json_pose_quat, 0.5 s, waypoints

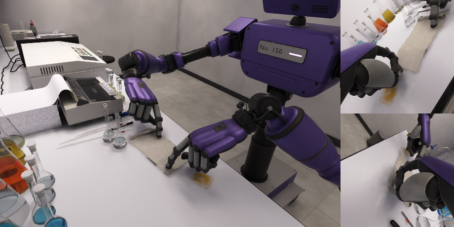R 881 -180 10, 29 17 -94, -12 98 14, 0, tips 57 136 166, 50 192 212, 10 70 112, -17 66 103, -38 66 95. L 826 182 2, 16 0 -99, -90 42 -15, 0, tips 57 -137 166, 50 -193 212, 9 -71 112, -17 -66 103, -38 -65 95. Camera 1256 593 583, -50 -71 -50, -83 56 4
{"right": {"position": [0.881, -0.180, 0.010], "rotation": [0.150, -0.049, 0.984, 0.081], "gripper": 0.000, "thumb": [0.057, 0.136, 0.166], "index": [0.050, 0.192, 0.212], "middle": [0.010, 0.070, 0.112], "ring": [-0.017, 0.066, 0.103], "little": [-0.038, 0.066, 0.095]}, "left": {"position": [0.826, 0.182, 0.002], "rotation": [0.069, -0.538, 0.839, -0.046], "gripper": 0.000, "thumb": [0.057, -0.137, 0.166], "index": [0.050, -0.193, 0.212], "middle": [0.009, -0.071, 0.112], "ring": [-0.017, -0.066, 0.103], "little": [-0.038, -0.065, 0.095]}}

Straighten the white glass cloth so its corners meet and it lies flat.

{"right": {"position": [0.865, -0.181, 0.009], "rotation": [0.147, -0.020, 0.986, 0.073], "thumb": [0.057, 0.137, 0.165], "middle": [0.010, 0.070, 0.111], "ring": [-0.018, 0.066, 0.103], "little": [-0.039, 0.066, 0.095]}, "left": {"position": [0.838, 0.183, 0.002], "rotation": [0.068, -0.509, 0.857, -0.036], "thumb": [0.058, -0.137, 0.166], "index": [0.051, -0.191, 0.213], "little": [-0.038, -0.065, 0.096]}}
